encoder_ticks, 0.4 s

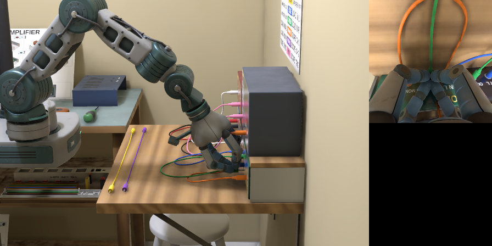R joints 78 -65 34 99 -12 18 -50, 631 -210 47, 50 10 -86, 60 68 43, 5, tips 0 -14 155, 13 0 155, 0 10 153, -9 0 153. Torso joints 552. Base. Camera 567 -1697 604, -4 96 -29, 100 3 -2
2933,1305,2439,3170,1907,2252,1481,5,0,-14,155,13,0,155,0,10,153,-9,0,153,552,0,0,2048

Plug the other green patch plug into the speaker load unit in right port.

2919,1316,2449,3152,1908,2259,1484,0,0,-3,150,-5,0,145,0,-4,145,5,0,145,552,0,0,2048
